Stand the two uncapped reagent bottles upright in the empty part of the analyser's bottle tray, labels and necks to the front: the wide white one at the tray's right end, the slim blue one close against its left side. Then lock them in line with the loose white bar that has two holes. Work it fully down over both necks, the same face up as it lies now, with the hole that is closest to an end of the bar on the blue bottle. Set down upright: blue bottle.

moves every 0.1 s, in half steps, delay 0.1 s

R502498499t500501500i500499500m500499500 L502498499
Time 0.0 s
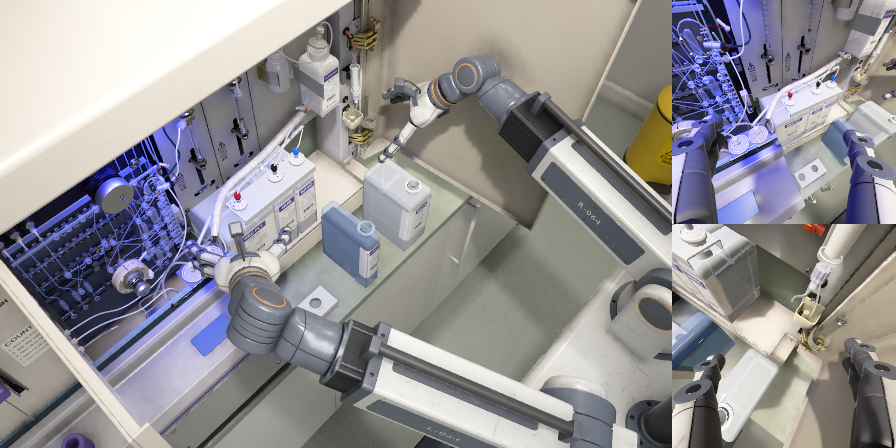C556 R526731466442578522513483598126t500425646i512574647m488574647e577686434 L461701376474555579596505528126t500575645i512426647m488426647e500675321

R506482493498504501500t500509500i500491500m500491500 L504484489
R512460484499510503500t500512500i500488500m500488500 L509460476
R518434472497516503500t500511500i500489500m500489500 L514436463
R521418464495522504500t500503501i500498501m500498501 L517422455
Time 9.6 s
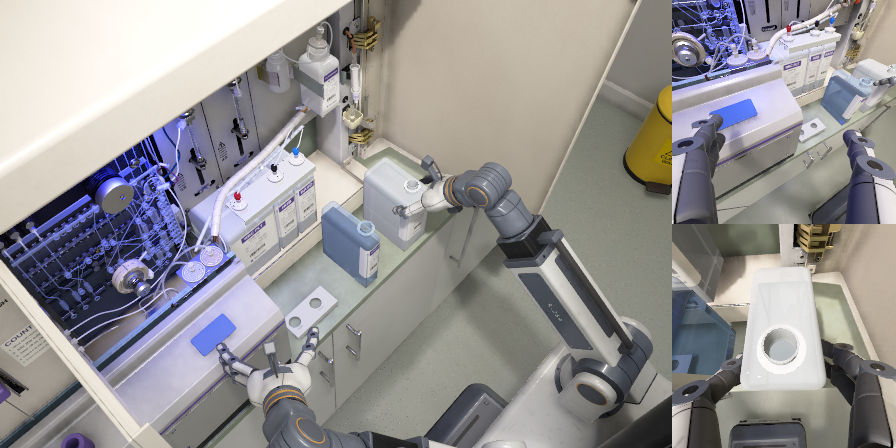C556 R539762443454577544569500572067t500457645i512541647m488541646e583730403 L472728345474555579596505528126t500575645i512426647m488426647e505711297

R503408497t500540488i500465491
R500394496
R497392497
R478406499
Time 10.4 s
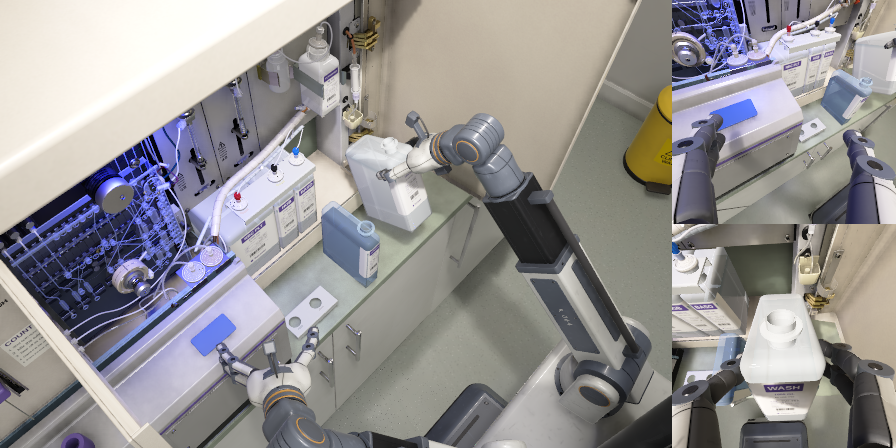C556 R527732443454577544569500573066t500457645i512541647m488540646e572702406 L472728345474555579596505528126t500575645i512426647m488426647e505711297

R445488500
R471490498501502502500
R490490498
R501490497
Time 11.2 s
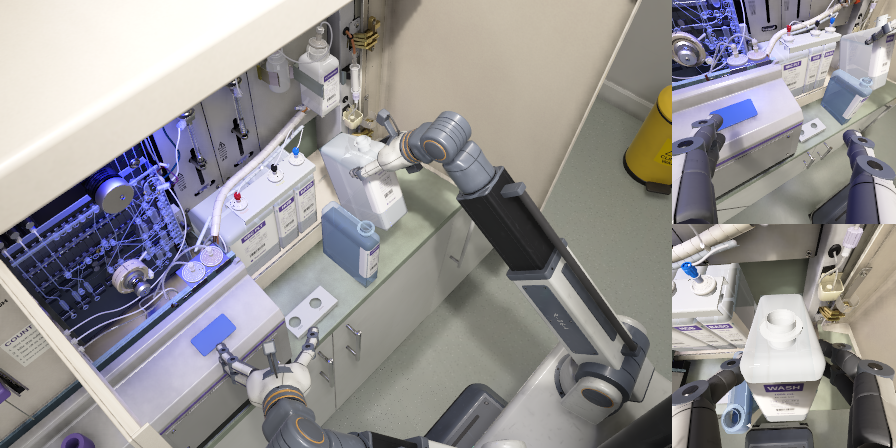C556 R516731444454577544569500572066t500457645i512541647m488540646e560701407 L472728345474555579596505528126t500575645i512426647m488426647e505711297

hold
hold
R491490515503500501500
R475490537
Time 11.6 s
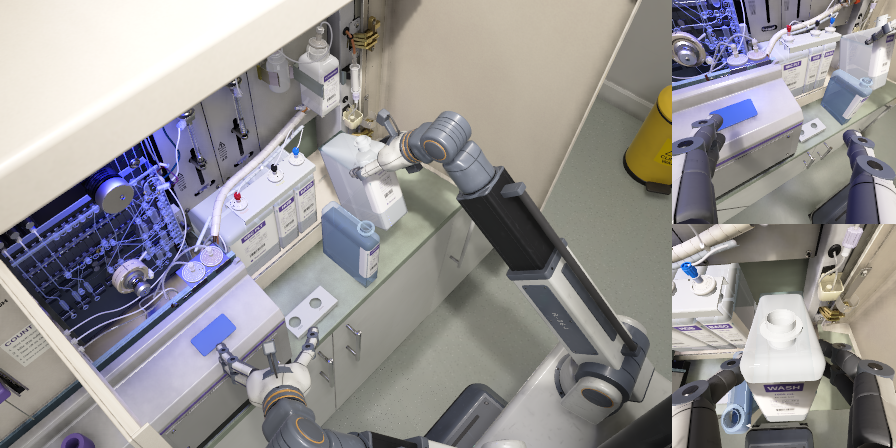C556 R516731444454577544569500572066t500457645i512541647m488540646e560701407 L472728345474555579596505528126t500575645i512426647m488426647e505711297

R468494547505500502500
R469498544509500505500
R475510537515500513500
R481520530521500522500
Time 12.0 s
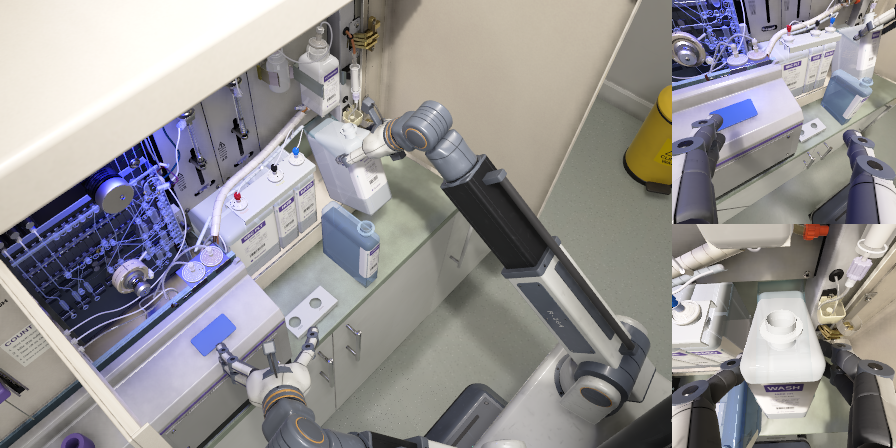C556 R509733455453575547569498572066t500457645i512541647m488540646e554702414 L472728345474555579596505528126t500575645i512426647m488426647e505711297

R486522522521500523500
R488518518521500522500
R489510516520500520500
R487510519516500517500
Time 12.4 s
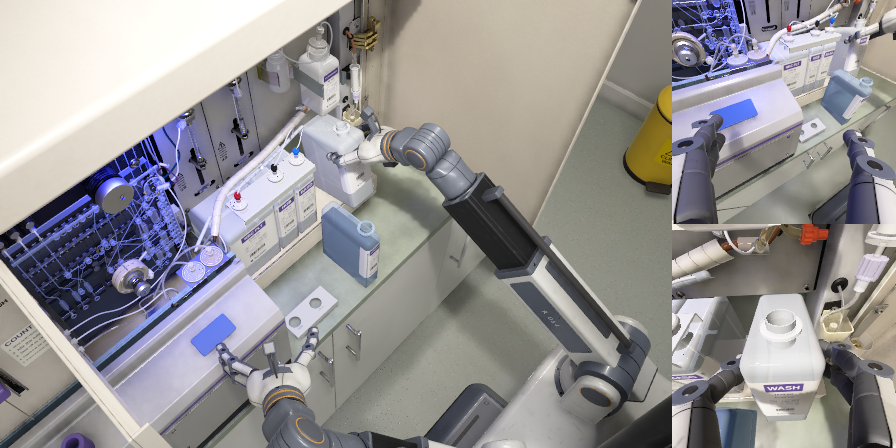C556 R504738460443559557570498572066t500457645i512540647m488540646e556714414 L472728344474555579596505528126t500575645i512426647m488426647e505711297

R485512520514500516500
R486508517514500516500
R493512510512500512500
R498518505509500509500
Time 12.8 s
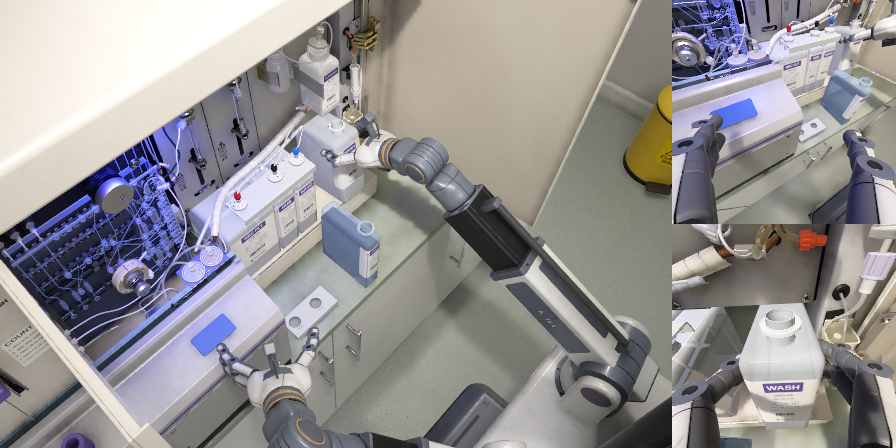C556 R501740464437547562570499572066t500457645i512540647m488540646e557723414 L472727344474555579596505528126t500575645i512426647m488426647e505711296

R503518501
R507506497
hold
hold
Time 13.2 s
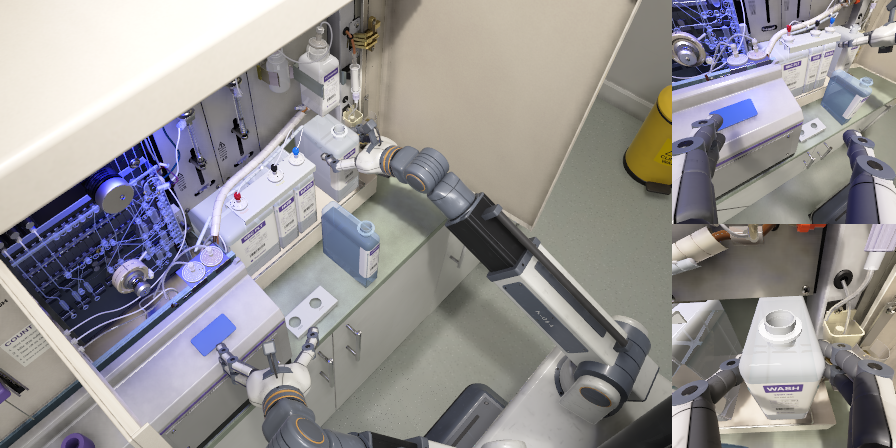C556 R502743464436544563570498572066t500457645i512540647m488540646e559728413 L472728345474555579596505528126t500575645i512426647m488426647e505711297

hold
R503502501500500500500t500537490i500469492m500470493
Rt500520497i500485498m500485499
Rt500499500i500504500m500504501
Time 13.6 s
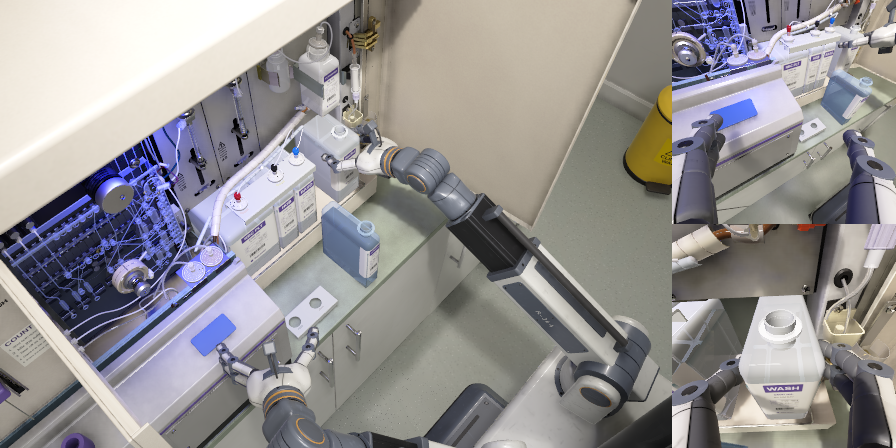C556 R502743464436544563569498572066t500456645i512540647m488540646e559729413 L472728344474555579596505528126t500575645i512426647m488426647e505711297

Rt500492500i500510499m500511500
Rt500492500i500511499m500512500
R505500498t500493500i500510499
R522494481t500497500i500511500m500503500
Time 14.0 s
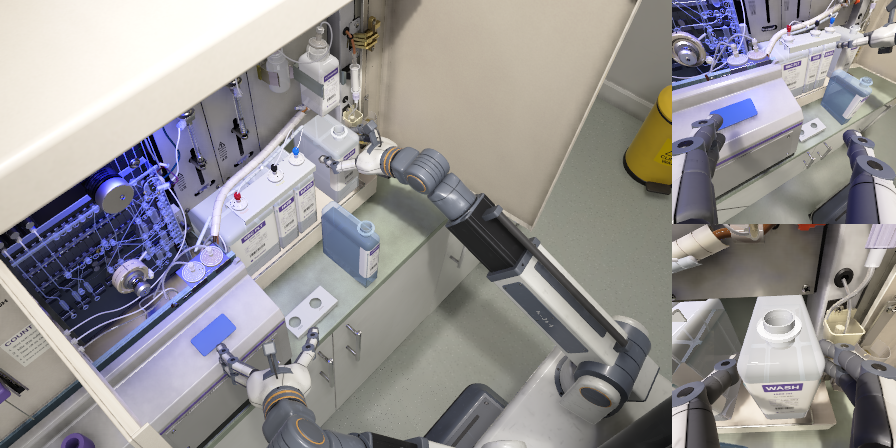C556 R502744464436544563569498572081t500449645i512544647m488550647e559729413 L472728344474555579596505528126t500575645i512426647m488426647e505711296

R541486464t500501500i500512500
R552482449i500505500
R550482440i500499500m500499500
R541486429493500494500i500496500
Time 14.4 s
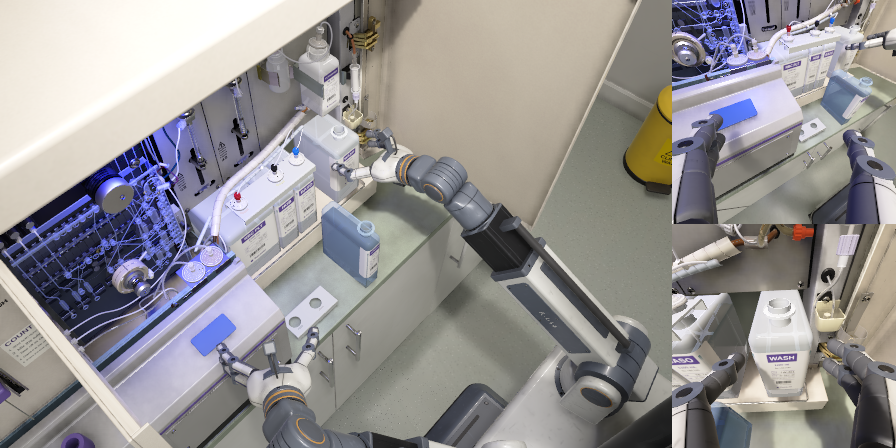C556 R510741455436544563570498572087t500448645i512555647m488551647e565728407 L472728344474555579596505528126t500575645i512426647m488426647e505711297

R529492417489500490500
R518496409487500486500
R512502405485500485500
R512504403482500484500
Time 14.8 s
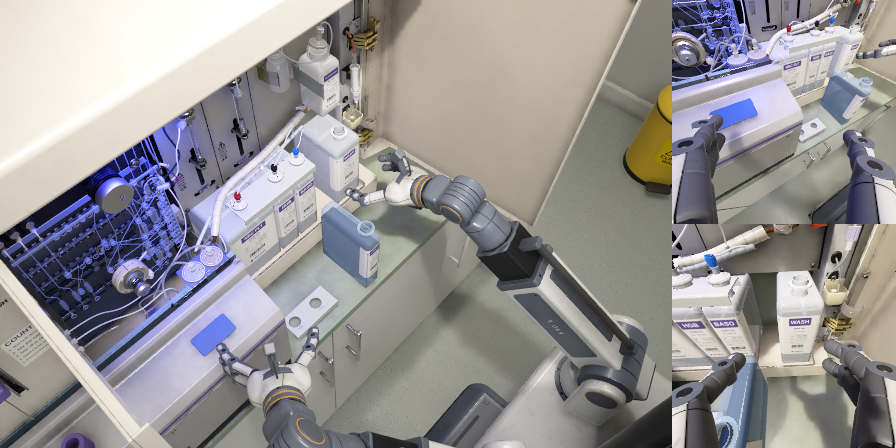C556 R516740437440553560570499572085t500449645i512551647m488551647e570724394 L472728344474555579596505528126t500575645i512426647m488426647e505711297

R514506404481500482500
R518510407485498485500
R517516411486498489500
R517522429490500491500
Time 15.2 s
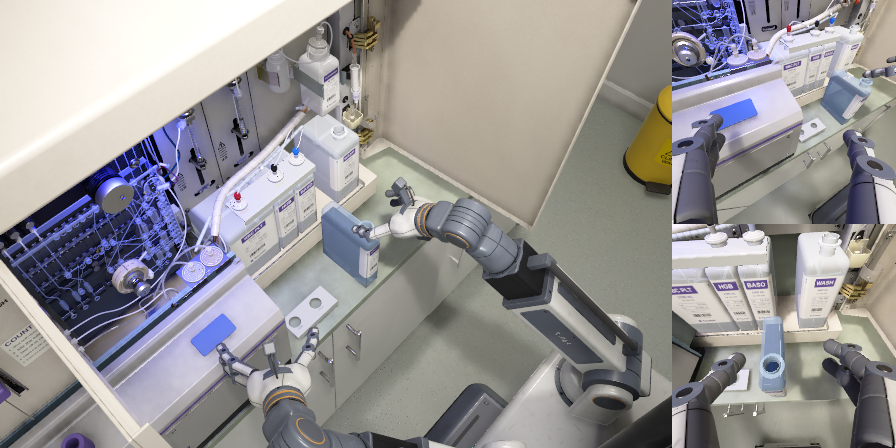C556 R519743416446566552569499572085t500449645i512551647m488551647e570719381 L472728344474555579596505528126t500575645i512426647m488426647e505711297

R516520451492500492500
R509510476
R504502494
hold
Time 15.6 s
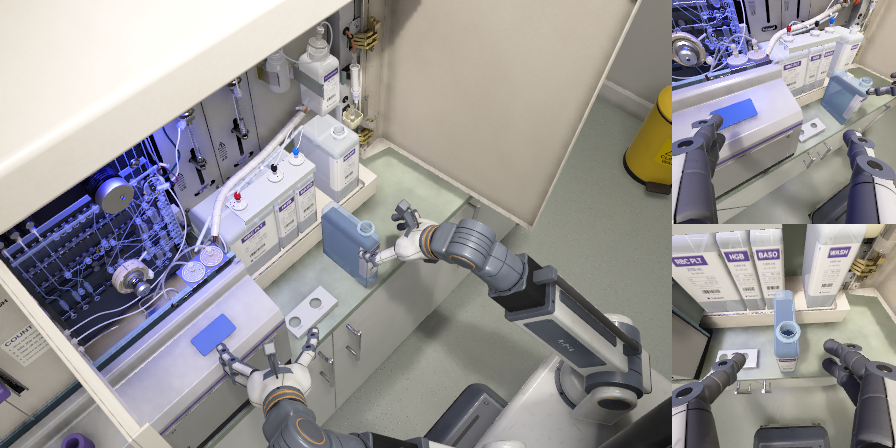C556 R522746407449570550569500572085t500449645i512551647m488551647e571720373 L472728344474555579596505528126t500575645i512426647m488426647e505711297

R501498502498500501500
hold
hold
R502498499
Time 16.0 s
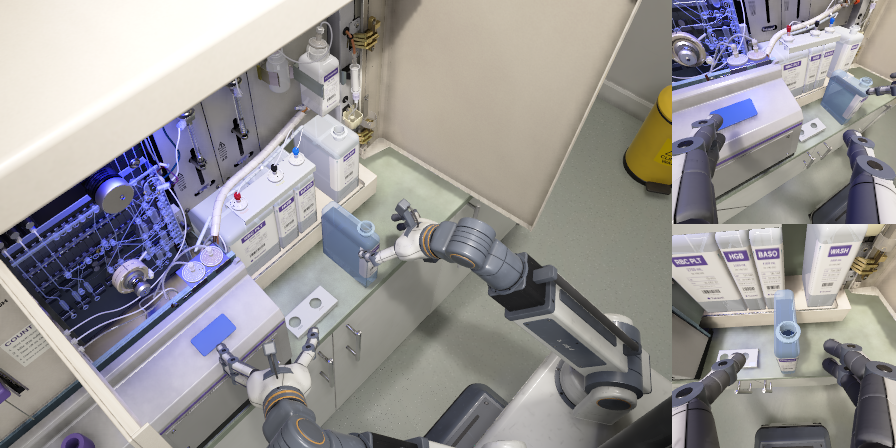C556 R522746408449571549569500572085t500449645i512551647m488551647e571720374 L472728344474555579596505528126t500575645i512426647m488426647e505711296

hold
R501500502t500503500i500496500m500496500
R493514510t500510500i500488500m500488500
R486532517500498500500t500510500i500488500
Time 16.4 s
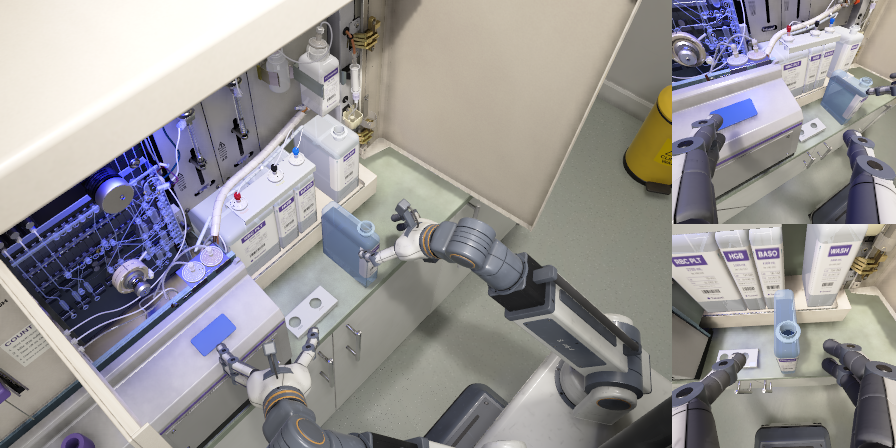C556 R522747408449571549569500572082t500450645i512549647m488549647e571720374 L472728344474555579596505528126t500575645i512426647m488426647e505711297

R481542522t500509500i500495500m500495500
R479544522t500500501
R477544523t500506500i500490499m500490499
R479542522t500502500i500497500m500497500
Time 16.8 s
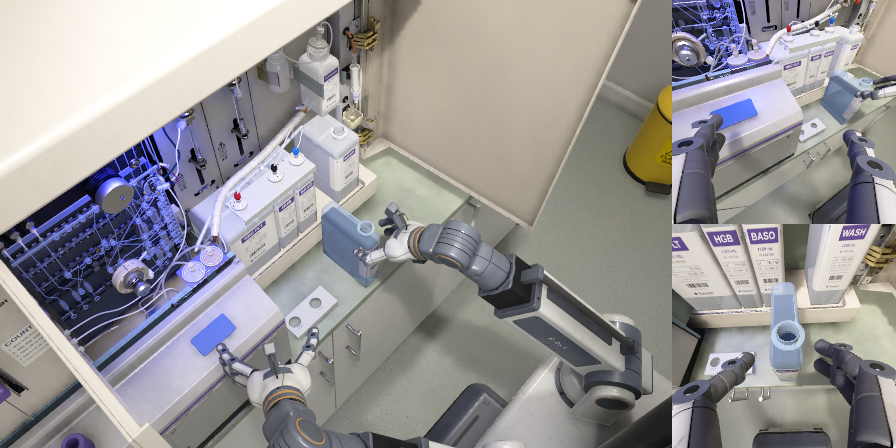C556 R518755412448571548569500573065t500459646i512541647m488541647e568727377 L472728344474555579596505528126t500575645i512426647m488426647e505711296

R482536519t500511498i500492499m500492499
R485528515t500499500i500502500m500502500
R491516509t500498500
hold
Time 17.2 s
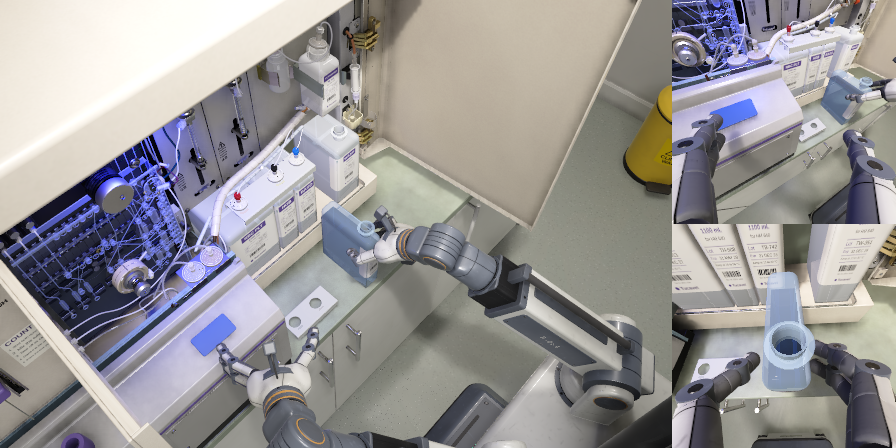C556 R513764416448571549569500573054t500464645i512535646m488535646e565734381 L472728344474555579596505528126t500575645i512426647m488426647e505711297

hold
hold
hold
Rt500508500i500492500m500492500
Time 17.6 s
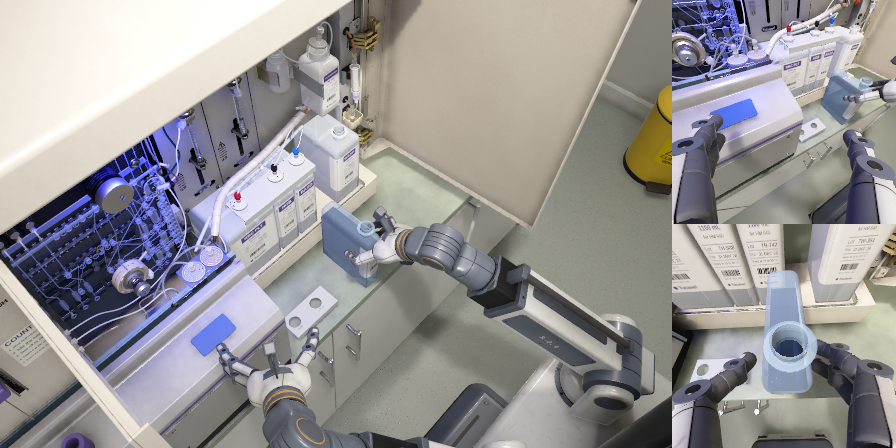C556 R513764416448571548569500573059t500461645i512537646m488538646e565734381 L472728344474555579596505528126t500575645i512426647m488426647e505711297

Rt500512500i500488500m500488500
Rt500512500i500488500m500488500
Rt500511500i500489500m500489500
Rt500506498i500496499m500496499
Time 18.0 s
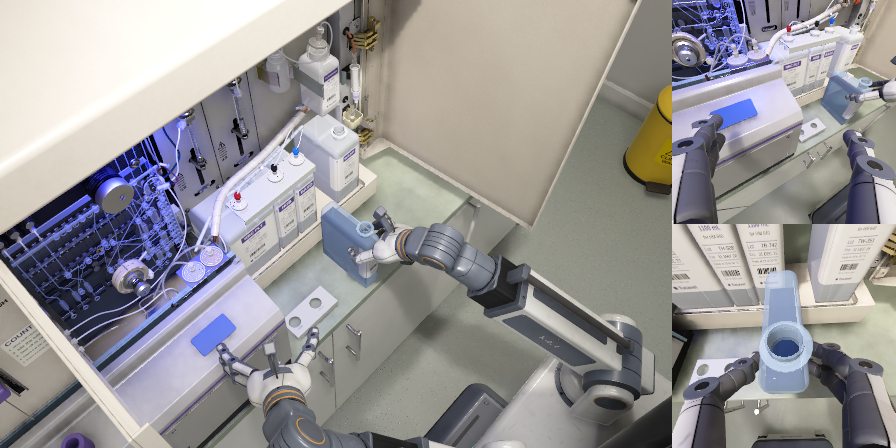C556 R513764416448571549569500573041t500471645i512529646m488529647e565734381 L472728344474555579596505528126t500575645i512426647m488426647e505711297

Rt500519493i500487496m500486496
Rt500531485i500477491m500476491
R502498499t500537482i500470489m500470489
R502484499
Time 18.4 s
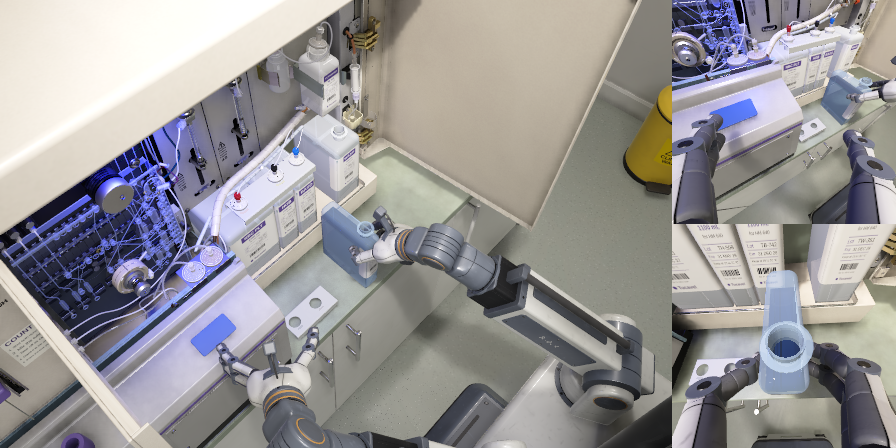C556 R513764416448571549569500573035t500475644i512527646m488527646e565734381 L472728344474555579596505528126t500575645i512426647m488426647e505711297

R502462499t500534483m500470489
R502438499t500534483
R503422501
R505412502
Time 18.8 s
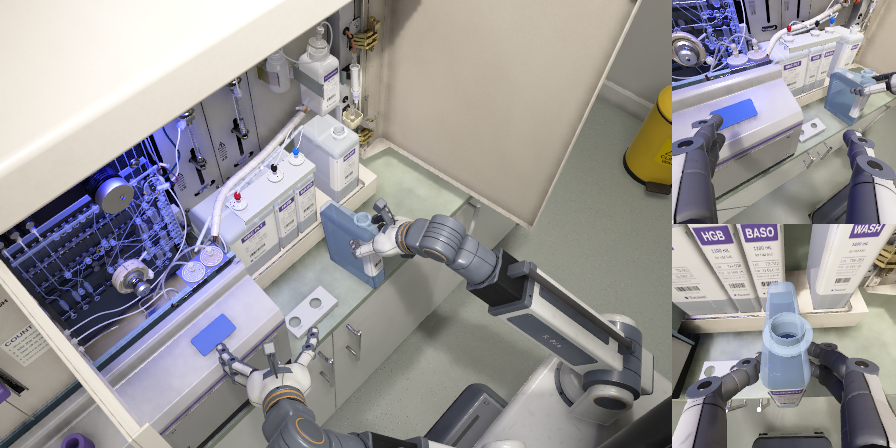C556 R513756416449571548569500573034t500475644i512526647m488526646e564729381 L472728344474555579596505528126t500575645i512426647m488426647e505711296

R507414506
R509424516
R514436531
R516452541503502501500
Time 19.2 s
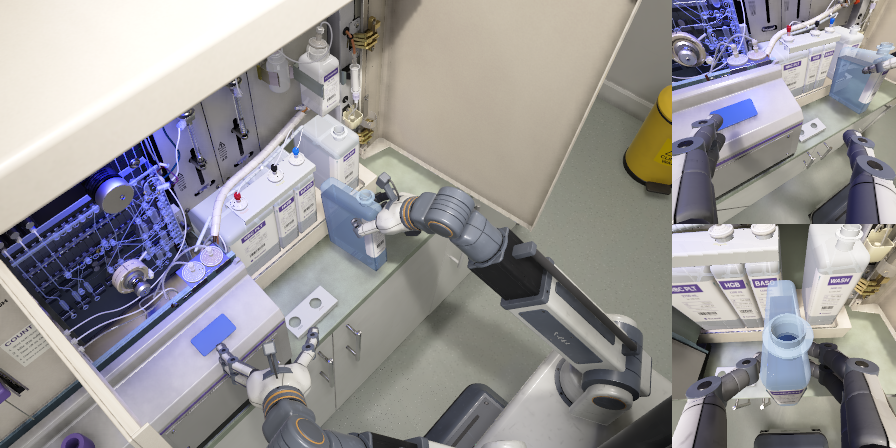C556 R514742418449571548568500573034t500475644i512526647m488526646e563714383 L472728344474555579596505528126t500575645i512426647m488426647e505711297

R514470537
R511482526
hold
R504494500
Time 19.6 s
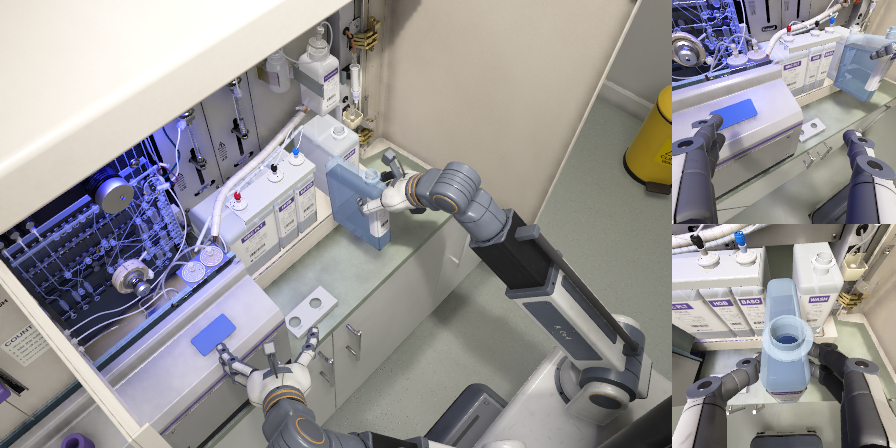C556 R516735426449571549569500572034t500475644i512526647m488526646e564708389 L472728345474555579596505528126t500575645i512426647m488426647e505711296

hold
hold
R502494499
hold
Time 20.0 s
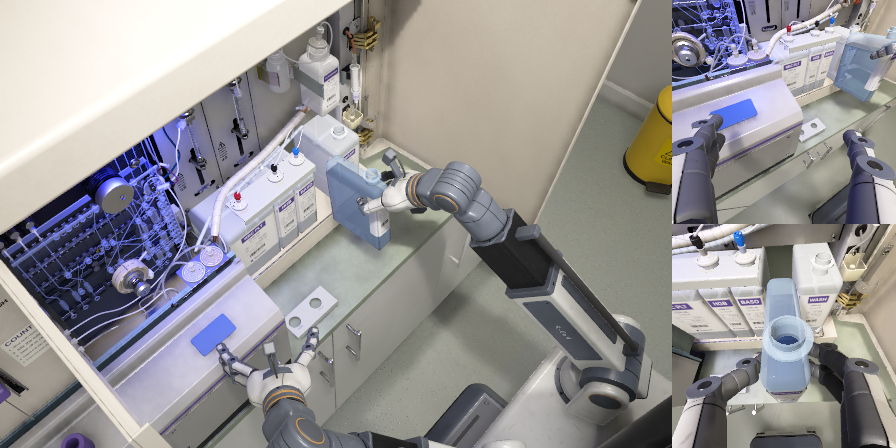C556 R516735426449571549569500572034t500475644i512526647m488526646e564708389 L472728345474555579596505528126t500575645i512426647m488426647e505711297

hold
R487498515
R469500529
R460502538501502502500
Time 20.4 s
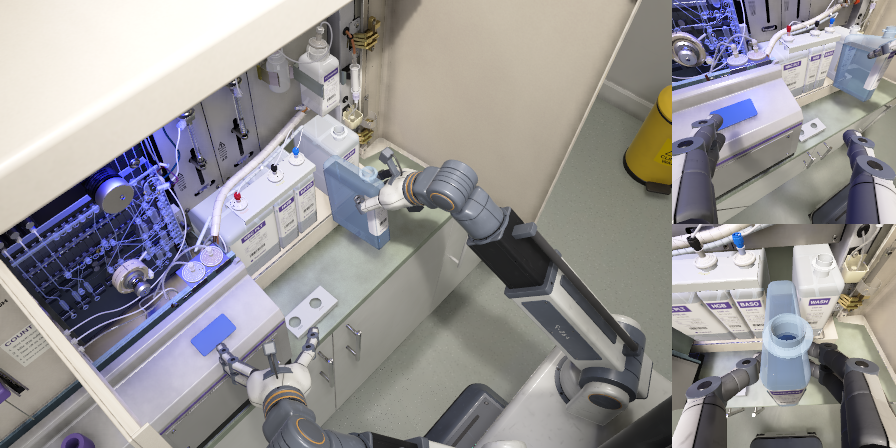C556 R514736428449571549569500572034t500475644i512526647m488526646e563709390 L472728344474555579596505528126t500575645i512426647m488426647e505711297

R460504538
R467506534503502501500
R472506530
R475506527
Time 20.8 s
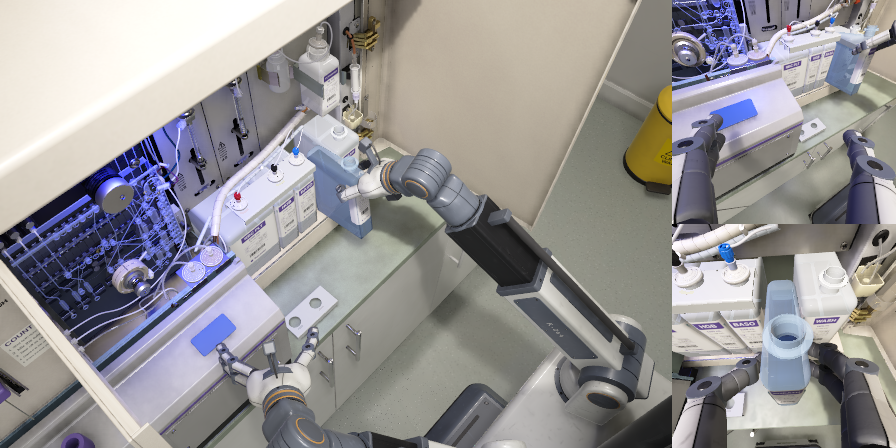C556 R505738436450571549570500571034t500475644i512526647m488526646e555709397 L472728345474555579596505528126t500575645i512426647m488426647e505711297

R476508524
R478508521
R481508517
R490510511
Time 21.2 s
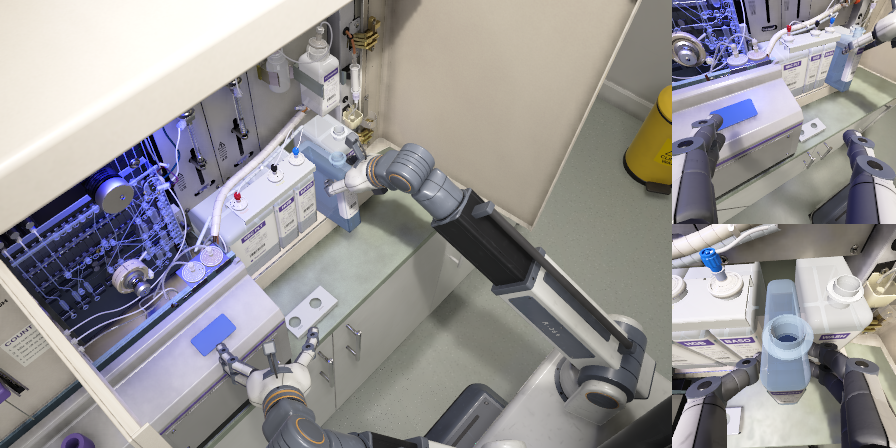C556 R500741442450571550570499571034t500475644i512526647m488526646e549711402 L472728344474555579596505528126t500575645i512426647m488426647e505711297

R496514506
R501510502
hold
hold
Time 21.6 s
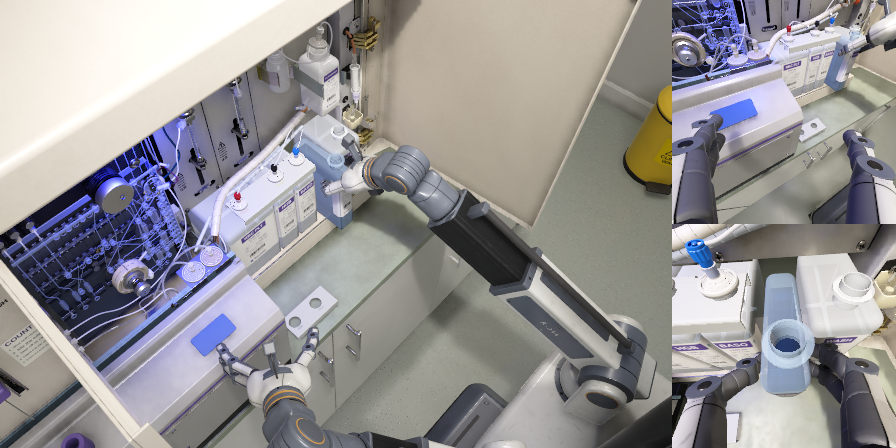C556 R498743443450570550570499571034t500475644i512526647m488526646e548714403 L472728344474555579596505528126t500575645i512426647m488426647e505711297

hold
R503504501497500499500t500531485i500473490m500473490
Rt500516495i500487496m500487496
R501504502t500496501i500503500m500503500
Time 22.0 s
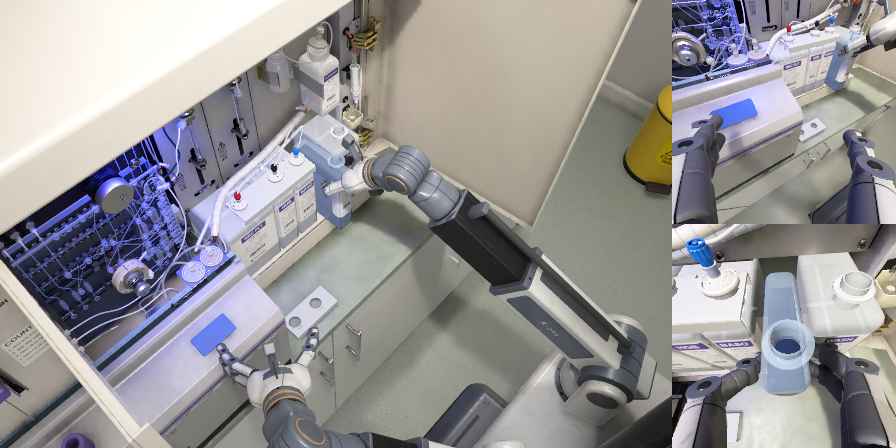C556 R498743443450571549570500572034t500475644i512526646m488526646e548714403 L472728344474555579596505528126t500575645i512426647m488426647e505711297

Rt500489501i500509500m500509500
R503504501t500488501i500510500m500509500
R505500498t500490500i500508500
R522498479t500496500i500503500m500503500
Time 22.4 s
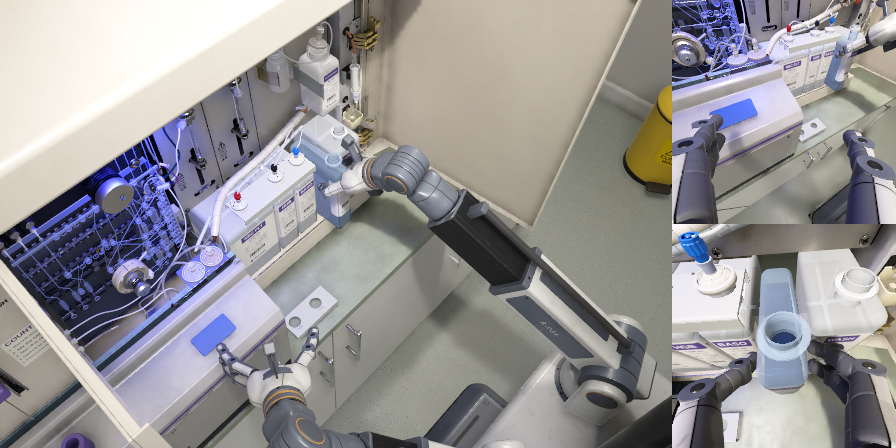C556 R498744443450571549570500571049t500466645i512532647m488532646e548714404 L472728344474555579596505528126t500575645i512426647m488426647e505711297

R539496461t500501500
R540498443503496503500t500502500
R530500434505490506500i500499500
R517502435506486508500
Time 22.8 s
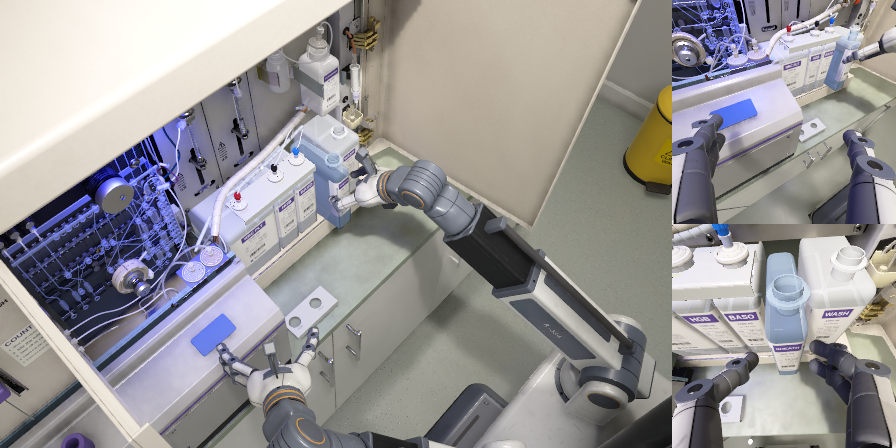C556 R504744435449570549569500572055t500463645i512536646m488535646e554716397 L472728344474555579596505528126t500575645i512426647m488426647e505711297

R503502444506486508500
R500502465504492505500
hold
hold
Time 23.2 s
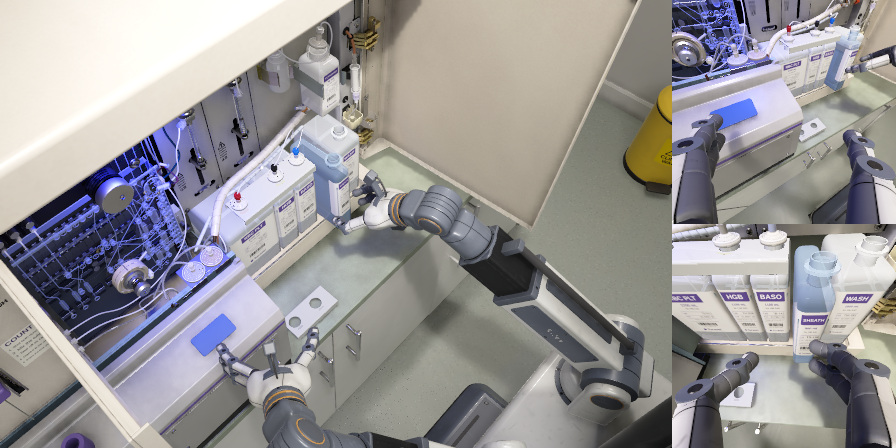C556 R506745424441565548563500578054t500464645i512535646m488535646e560720388 L472728344474555579596505528126t500575645i512426647m488426647e505711297

hold
hold
R497522503
R496546506
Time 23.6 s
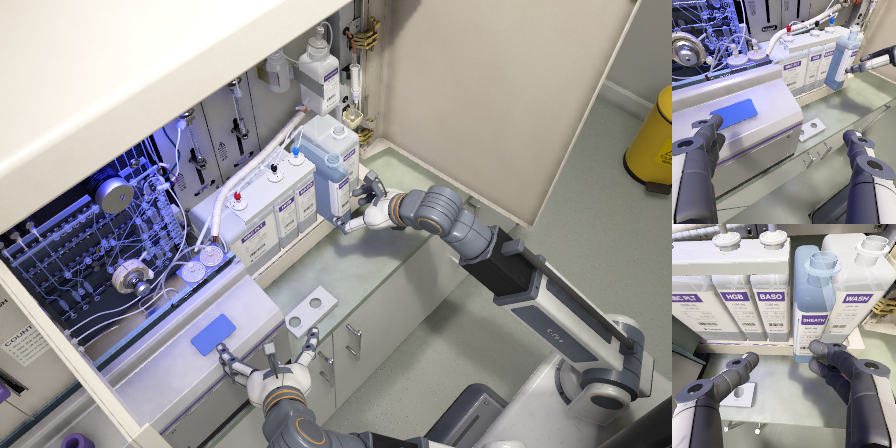C556 R506745424441565548563500578054t500464645i512535646m488535646e560720388 L472728344474555579596505528126t500575645i512426647m488426647e505711297

R494556507
R494552507
R494536507
R493518510
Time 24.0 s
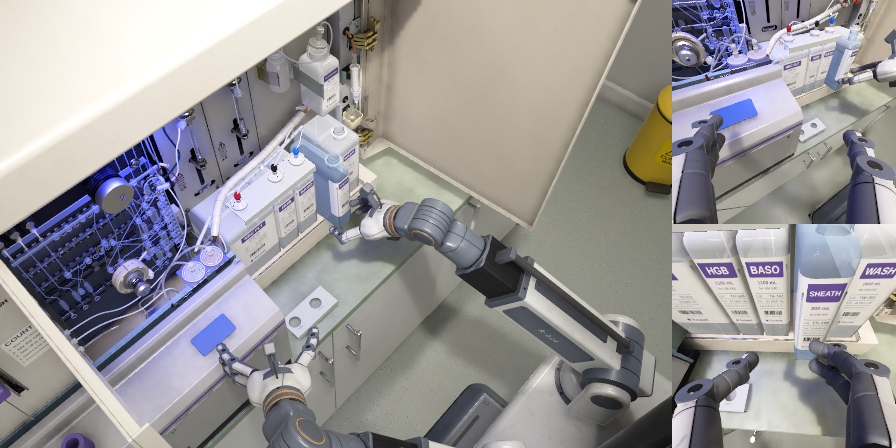C556 R504757425441565547563500578054t500464645i512535646m488535646e560729389 L472728344474555579596505528126t500575645i512426647m488426647e505711297

R490506511
R487500515
R482498519
R476498526
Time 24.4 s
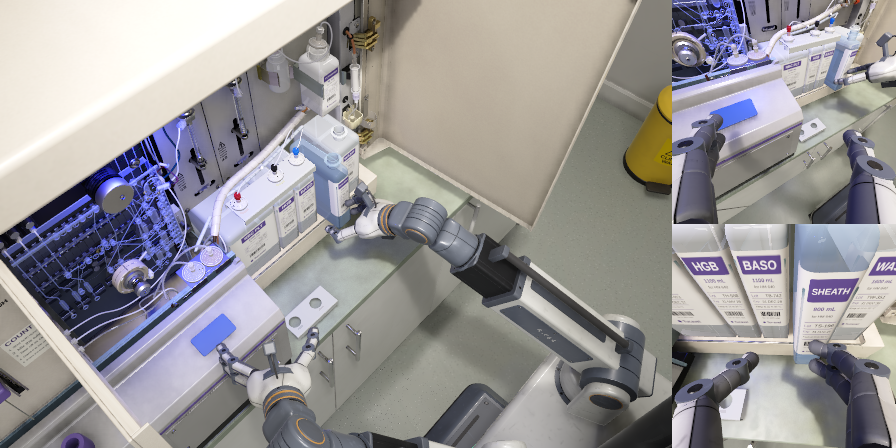C556 R502759428441566548563500578054t500464645i512534646m488535646e558731391 L472728344474555579596505528126t500575645i512426647m488426647e505711297

R473498527
R475498527
R478498525i500501501
R481498522
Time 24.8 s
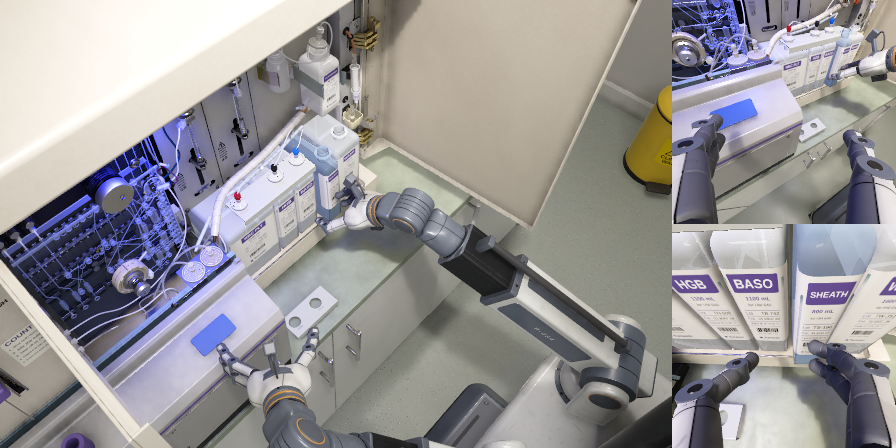C556 R496759434441566548563500578054t500464645i512534646m488535646e553731395 L472728344474555579596505528126t500575645i512426647m488426647e505711297

R484498518i500502501
R489496514
R492496508
hold
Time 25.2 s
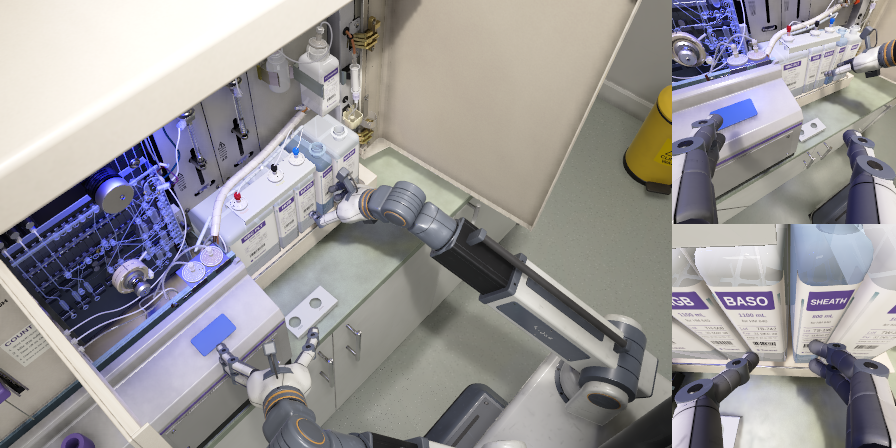C556 R493759437441565548563500578054t500464645i512535647m488535646e549730399 L472728344474555579596505528126t500575645i512426647m488426647e505711297

hold
hold
R503498503
R504498505
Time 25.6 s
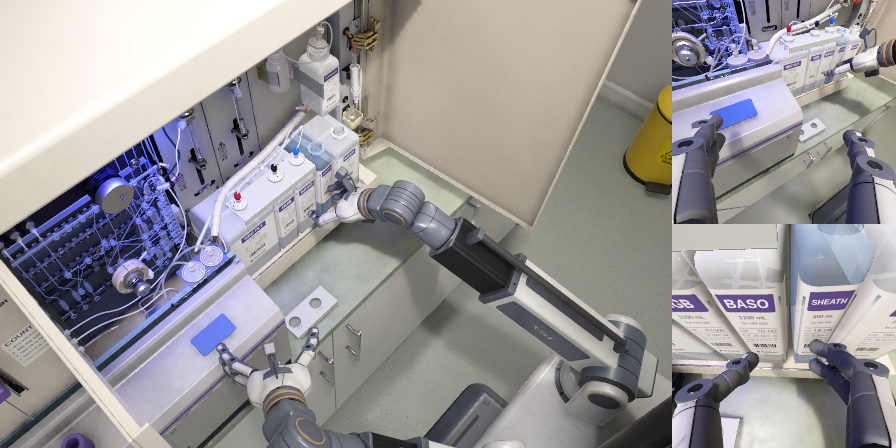C556 R493758437441565547563500578054t500464645i512536647m488535646e549730399 L472728344474555579596505528126t500575645i512426647m488426647e505711297

R504498505
R504498505i500500499
hold
hold
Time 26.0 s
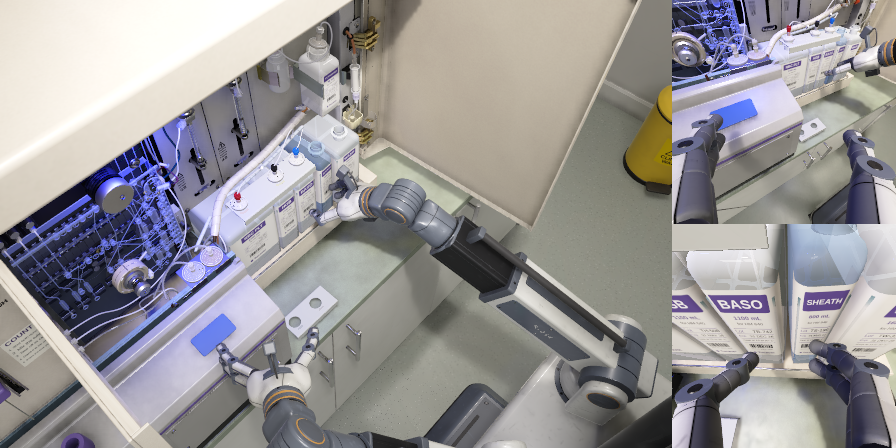C556 R494758438441565547563500578054t500464645i512535647m488535646e549730400 L472728344474555579596505528126t500575645i512426647m488426647e505711297

hold
hold
hold
hold
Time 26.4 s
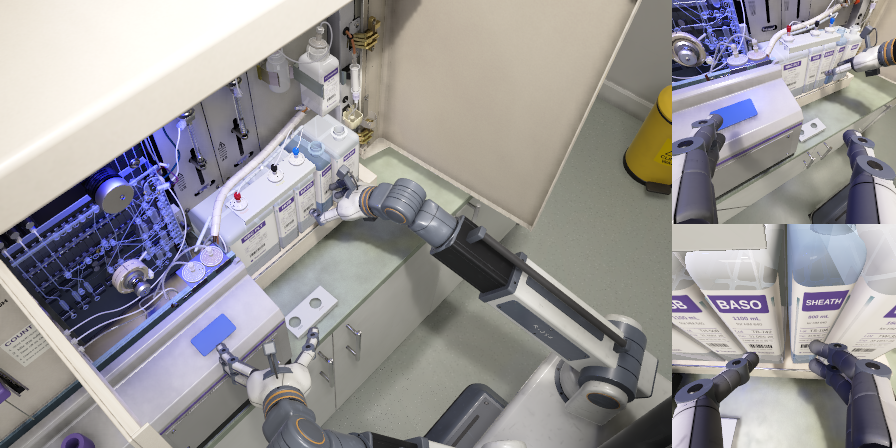C556 R494759438441565547563500578054t500464645i512535646m488535646e549730400 L472728344474555579596505528126t500575645i512426647m488426647e505711297

R492498486
R483498471
R475498468
R473498475
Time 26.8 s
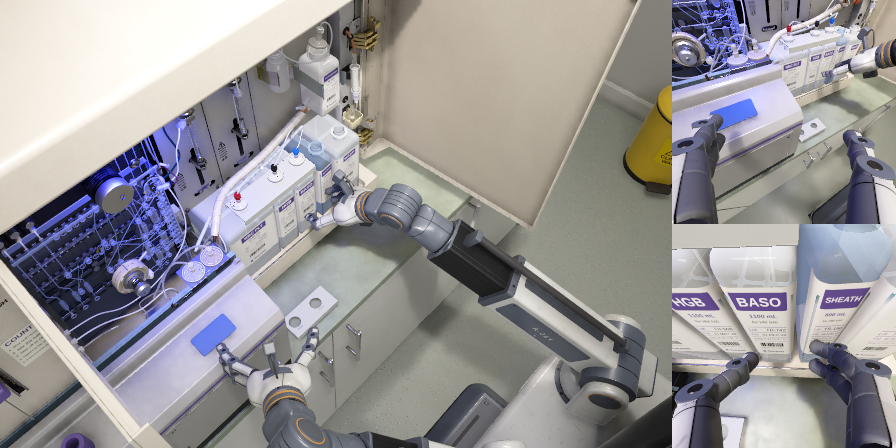C556 R491759434441565547563500578054t500464645i512535646m488535646e548730398 L472728344474555579596505528126t500575645i512426647m488426647e505711297

R479498487
R489498500
R500498509
R504498509
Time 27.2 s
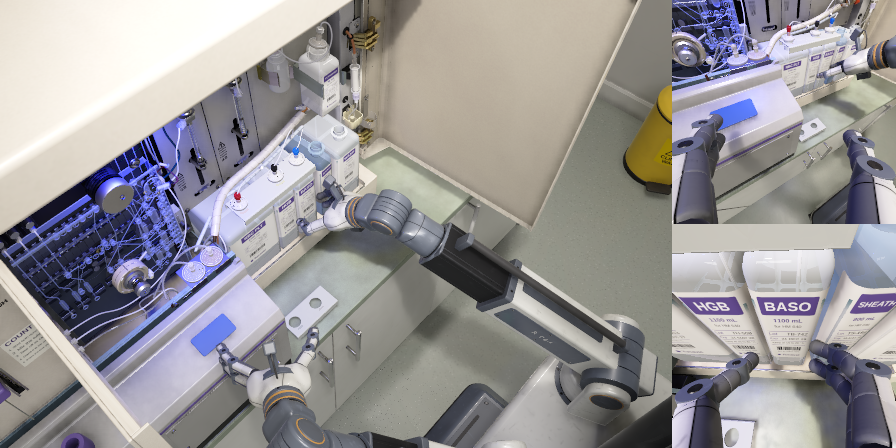C556 R487759432441565548563500578054t500464645i512535646m488535646e544730395 L472728344474555579596505528126t500575645i512426647m488426647e505711297

R505498511i500500501
R504498509
hold
hold
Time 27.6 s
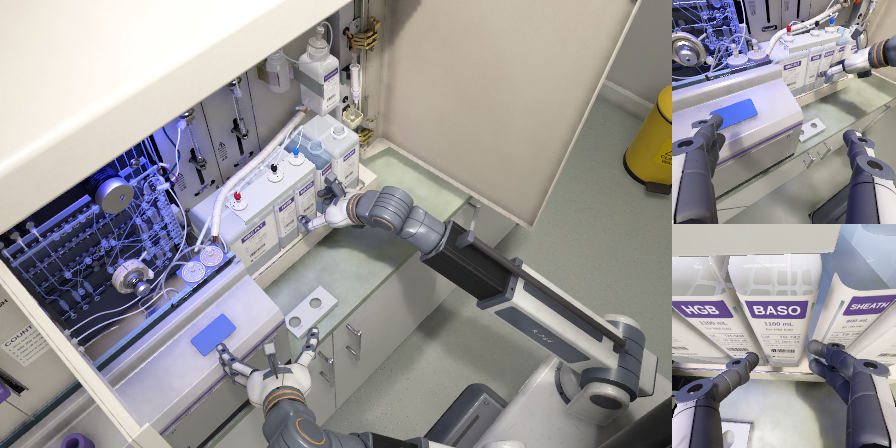C556 R488759434441565548563500578053t500464645i512533646m488535646e544730397 L472728344474555579596505528126t500575645i512426647m488426647e505711296

hold
Ri500502500
hold
hold
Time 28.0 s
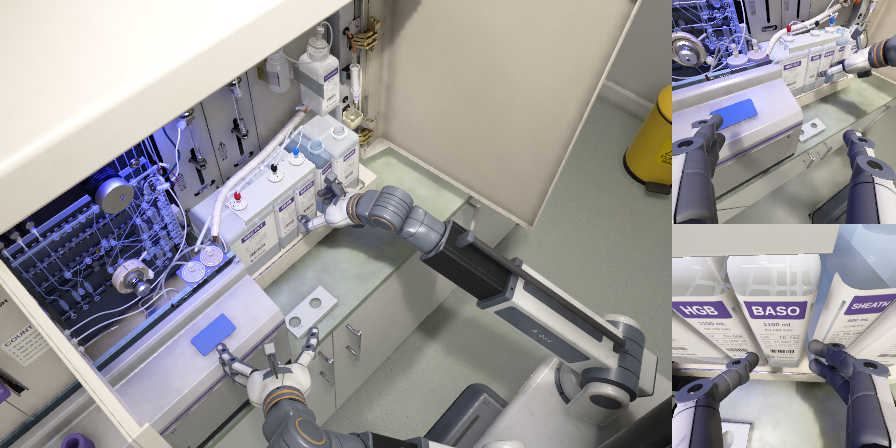C556 R488759434441565548563500578054t500464645i512534647m488535646e544730397 L472728344474555579596505528126t500575645i512426647m488426647e505711297

R525490478t500492500i500511500m500508500
R544486452t500483500i500522499m500517500
R540502432499500498500t500476500i500525499m500524500
R518526422498500496500t500473500i500525500m500527500
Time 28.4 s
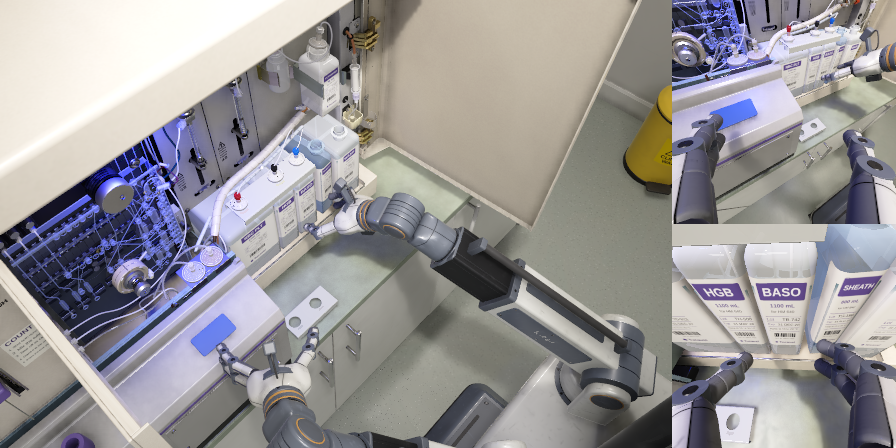C556 R493757428441565548563500578076t500453646i512548647m488545647e549729393 L472728344474555579596505528126t500575645i512426647m488426647e505711297

R501548414500502496500t500475500i500521500m500521500
R491558412499502494500i500514500m500515500
R486562410499502494500m500508500
R484564411498500495500m500504500
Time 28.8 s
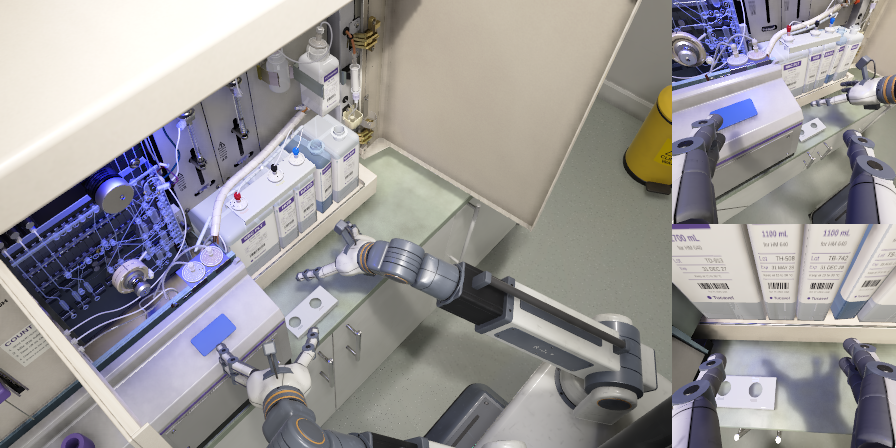C556 R493768409444568548564498577126t500425646i512573646m488572647e550737378 L472728344474555579596505528126t500575645i512426647m488426647e505711297

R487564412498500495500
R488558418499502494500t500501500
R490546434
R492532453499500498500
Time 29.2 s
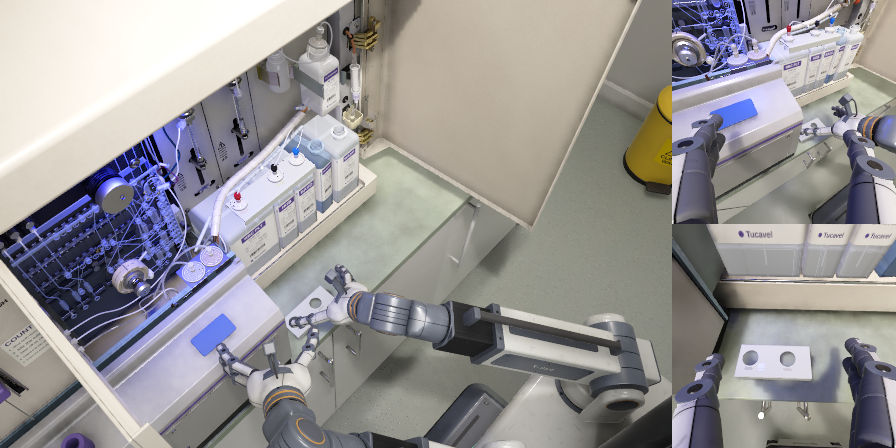C556 R490782391448570549565495576126t500425646i512574646m488574647e546747363 L472728344474555579596505528126t500575645i512426647m488426647e505711297

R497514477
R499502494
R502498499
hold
